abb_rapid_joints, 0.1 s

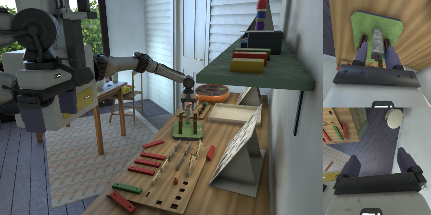R joints 16 119 3 125 124 -89 31, 312 -414 501, 0 0 -100, 0 -100 0, 94. L joints 69 81 -94 68 97 -66 85, 405 701 134, 0 0 -100, 99 16 0, 46. Torso joints 556. Base. Camera 664 -821 690, -26 91 -34, 96 27 -2
T_ROB_R: MoveAbsJ [15.7,119.3,2.9,124.8,124.5,-89.3,31.2], vmax, fine, tool0;
T_ROB_R: g_MoveTo 94.0;
T_ROB_L: MoveAbsJ [68.7,80.8,-94.0,68.0,96.9,-65.6,85.3], vmax, fine, tool0;
T_ROB_L: g_MoveTo 46.3;
Set_torso [555.6];
Set_base [0.0,0.0,0.0];

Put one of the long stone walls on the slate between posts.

T_ROB_L: MoveAbsJ [70.5,82.2,-92.6,69.9,95.5,-68.7,86.1], vmax, fine, tool0;
Set_base [-0.1,0.0,0.0];
